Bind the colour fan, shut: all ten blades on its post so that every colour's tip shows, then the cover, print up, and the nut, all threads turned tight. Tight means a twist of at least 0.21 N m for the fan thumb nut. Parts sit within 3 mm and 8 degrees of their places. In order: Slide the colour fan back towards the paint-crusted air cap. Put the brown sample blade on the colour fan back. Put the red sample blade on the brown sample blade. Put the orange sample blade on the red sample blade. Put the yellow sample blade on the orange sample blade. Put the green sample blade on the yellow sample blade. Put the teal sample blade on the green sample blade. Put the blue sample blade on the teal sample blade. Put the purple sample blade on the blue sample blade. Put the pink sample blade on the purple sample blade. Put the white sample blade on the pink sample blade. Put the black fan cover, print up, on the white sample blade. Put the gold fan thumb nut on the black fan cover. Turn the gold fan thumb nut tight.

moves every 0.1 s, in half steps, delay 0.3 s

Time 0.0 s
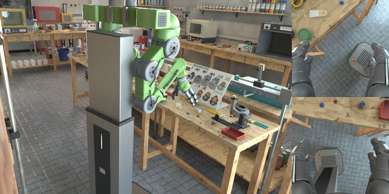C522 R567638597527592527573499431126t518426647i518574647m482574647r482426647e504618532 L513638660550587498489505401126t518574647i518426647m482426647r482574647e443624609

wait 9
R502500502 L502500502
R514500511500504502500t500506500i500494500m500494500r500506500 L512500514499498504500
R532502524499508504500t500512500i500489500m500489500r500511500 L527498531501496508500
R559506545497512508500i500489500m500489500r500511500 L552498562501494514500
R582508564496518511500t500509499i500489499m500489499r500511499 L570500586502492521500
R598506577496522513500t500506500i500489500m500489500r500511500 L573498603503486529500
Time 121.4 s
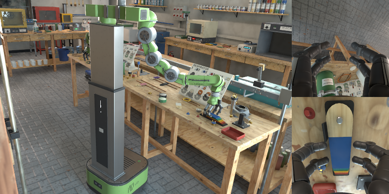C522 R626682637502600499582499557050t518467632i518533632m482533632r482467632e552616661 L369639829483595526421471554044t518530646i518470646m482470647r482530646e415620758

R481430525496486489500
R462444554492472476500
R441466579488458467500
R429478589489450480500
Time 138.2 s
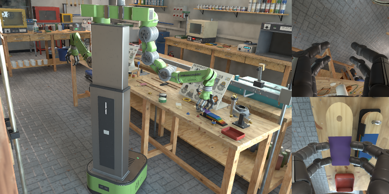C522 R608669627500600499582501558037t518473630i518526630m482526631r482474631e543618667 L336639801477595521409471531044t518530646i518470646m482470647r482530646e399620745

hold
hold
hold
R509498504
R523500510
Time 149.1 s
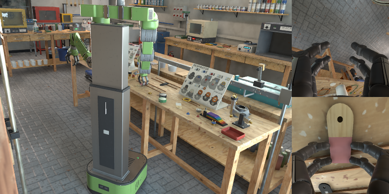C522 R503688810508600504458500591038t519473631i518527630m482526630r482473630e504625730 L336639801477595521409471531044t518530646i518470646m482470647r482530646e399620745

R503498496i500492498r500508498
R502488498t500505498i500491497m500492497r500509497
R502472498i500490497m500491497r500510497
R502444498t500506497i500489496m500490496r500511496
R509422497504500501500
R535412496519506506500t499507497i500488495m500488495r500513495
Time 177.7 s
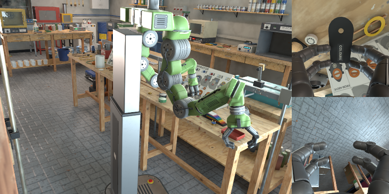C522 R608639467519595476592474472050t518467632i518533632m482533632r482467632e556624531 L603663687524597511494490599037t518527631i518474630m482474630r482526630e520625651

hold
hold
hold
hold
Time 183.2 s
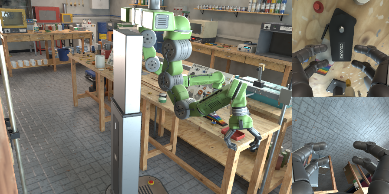C522 R608639466519595476592474472050t518467632i518533632m482533632r482467632e556624530 L629678642500600500552500585050t518533632i518467632m482467632r482533632e552616643

L485498483500532500500
L482498485500532500500
L484498489500528498500
L485500493500522500500
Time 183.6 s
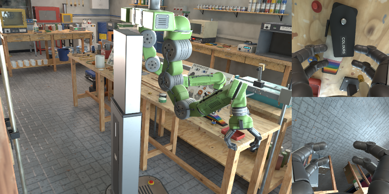C522 R608639466519595476592474472050t518467632i518533632m482533632r482467632e556624530 L628678638500600499571500571050t518533632i518467632m482467632r482533632e551617641

L491500496500514500500
hold
hold
hold
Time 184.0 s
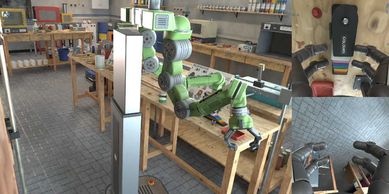C522 R608639466519595476592474472050t518467632i518533632m482533632r482467632e556624530 L626678636500600500582500558050t518533632i518467632m482467632r482533632e548618640

hold
L496480501t500497499i500503499m500503499r500497499
L497462508498496498500t500494499i500505499m500505499r500495499
L494458535499478484500t500495499
L489468571497458469500i500505500m500505500r500496500
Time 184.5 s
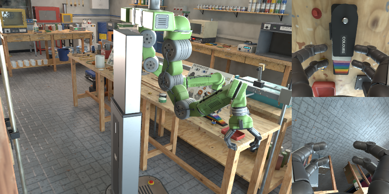C522 R608639466519595476592474472050t518467632i518533632m482533632r482467632e556624530 L625676636500600500582500558049t518533632i518467631m482467631r482532632e548618640

L479484602497442461500t500495500i500505500m500505500r500495500
L474494619495432460500t500495500i500505500m500505500r500495500
L469502626493426470500t500496499i500504498m500504498r500495498e433530520
L465502624491424484500t500501500i500502500m500502500r500498500e460518519
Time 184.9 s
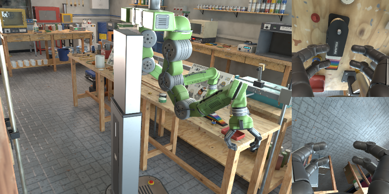C522 R608639466519595476592474472050t518467632i518533632m482533632r482467632e556624530 L624670649519598501562487577038t518527631i518473631m482473631r482527631e536622645

L460504621489424492500t500501499i500503499m500503499r500497499e474508520
L452504621487424496500t500497498i500509497m500509497r500491497e480502519
L444504618487424496500t500499500i500501500m500501500r500499500e481500517
L435504614489424496500t500499501i500498501m500498501r500502501e481500517
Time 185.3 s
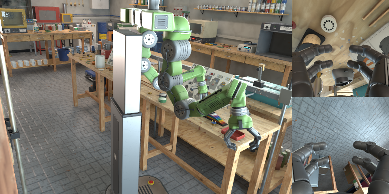C522 R608639466519595476592474472050t518467632i518533632m482533632r482467632e557624530 L617670675531595508511488599032t518525631i518477630m482477630r482523630e525627649

L427504611489424494500e479502515
L424502606489424494500
L419502601489424492500
L412504594489422492500
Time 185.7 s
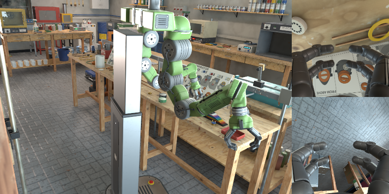C522 R608639466519595476592474472050t518467632i518533632m482533632r482467632e556624530 L604671700528595515457499590029t518523631i518478630m482478630r482522630e521627652

L407506589489422492500
L401504584489422492500
L396504579491422492500
L391504572492420490500
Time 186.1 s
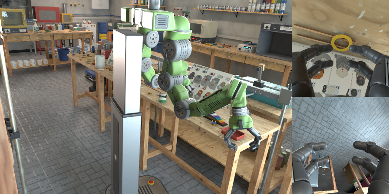C522 R608639466519595476592474472050t518467632i518533632m482533632r482467632e556624530 L586672720524595521415510552030t518523631i518477630m482477630r482523631e517627655

L387504563490420490500
L384504558489420492500
L381504550489420492500
L378504543489418492500
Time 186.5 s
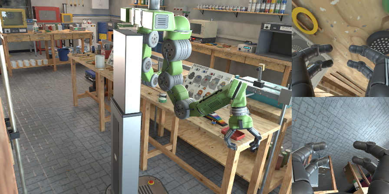C522 R608639466519595476592474472050t518467632i518533632m482533632r482467632e556624530 L564673736517595525402519496030t518523631i518477630m482477630r482523631e512626656

L374504534489418492500
L375504528489420492500
L379504519489422492500
L390504511489428492500e486498510
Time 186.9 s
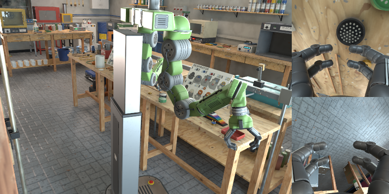C522 R608639466520595476592474472050t518467632i518533632m482533632r482467632e556624530 L538674745509597525423522440030t518523631i518477630m482477630r482523631e509625657

L426512505494452497500e491504506
L463518503498478500500e496506501
L486512501500492500500e498502500
L496504499e500500500
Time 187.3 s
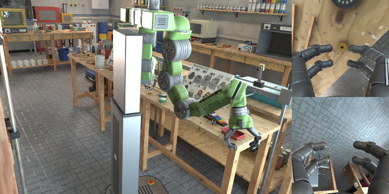C522 R608639466520595476592474472050t518467632i518533632m482533632r482467632e557624530 L516675748504598521462521410030t518523631i518477630m482477630r482523631e506624659

Le500500500
hold
hold
hold
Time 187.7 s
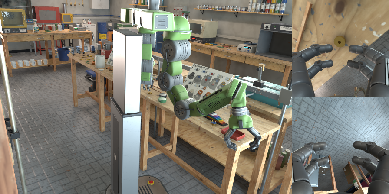C522 R608639466519595476592474472050t518467632i518533632m482533632r482467632e557624530 L514677748503598521466521408030t518523631i518477630m482477630r482523631e506625659

hold
L500502498
hold
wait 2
L504506503492500501500t500498500i500501500m500501500r500498500
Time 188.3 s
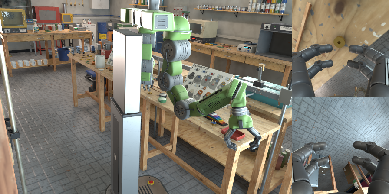C522 R608639466520595476592474472050t518467632i518533632m482533632r482467632e557624530 L514677748503598521465521408030t518523631i518477630m482477630r482523631e506625658

L509516506483500503500t500496498i500505498m500505498r500495498
L514526511475500504500t500498500i500501500m500501500r500499500
L516532511471500503500t500497499i500504499m500504499r500496499
L510532510477500502500t500501501i500499501m500499501r500501501
L506530503
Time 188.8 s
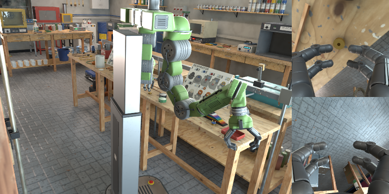C522 R608639466520595476592474472050t518467632i518533632m482533632r482467632e557624530 L516680748501599513465513407025t518521630i518479630m482479630r482520630e507623666

L502528500498500500500r500502501
L498526498
L498514498
L498504498
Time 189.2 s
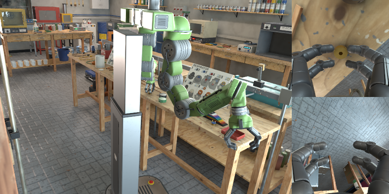C522 R608639467519595476592474472050t518467632i518533632m482533632r482467632e557624530 L518687749500600499465500406025t518521631i518480630m482480630r482520630e508622673

hold
Lt500496500i500502500m500502500r500497500
Lt500494500i500508500m500508500r500492500
Li500510500m500510500r500493500
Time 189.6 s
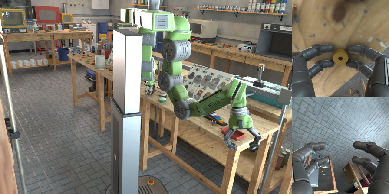C522 R608639466520595476592474472050t518467632i518533632m482533632r482467632e557624530 L518690749500600500465500406026t518521631i518479630m482479630r482521631e508622673

Lt500496500i500505500m500505500
Li500505500m500505500r500495500
Lt500498500
Lt500497500
